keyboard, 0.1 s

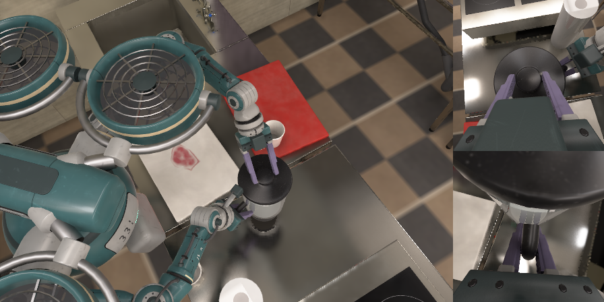R -27 1037 336, 40 84 36, 67 0 -74, 18. L 29 896 388, 22 83 -52, -92 -1 -40, 50. Camera 1204, -7 89 46, 100 8 0

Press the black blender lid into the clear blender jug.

R> x18 L> d1 f4 x9
